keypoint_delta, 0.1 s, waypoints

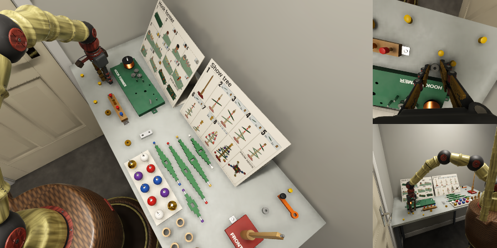R -392 854 696, 0 100 0, -74 0 67, 31. Base. Camera 877, 1 89 46, 100 -1 0

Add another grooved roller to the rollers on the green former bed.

R500500501477499518523500478 B500499500
